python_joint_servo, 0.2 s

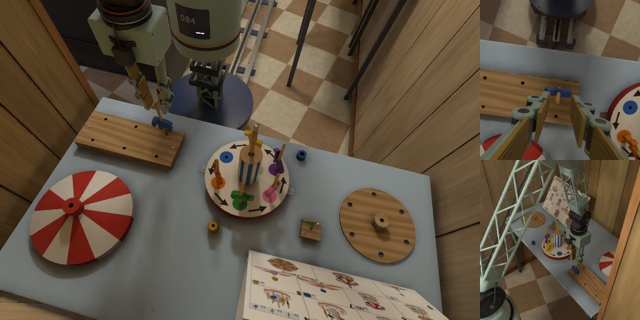R joints -7 33 131 0 16 6, 586 67 178, 0 0 -100, 0 100 0, 36. Torso joints 150. Camera 994 367 733, -48 -8 -88, -25 97 5
arm.servo_j([-0.120, 0.577, 2.295, 0.009, 0.272, 0.109])
arm.gripper.move(0.036)
torso.move(0.150)

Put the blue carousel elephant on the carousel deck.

arm.servo_j([-0.120, 0.609, 2.303, 0.008, 0.229, 0.109])
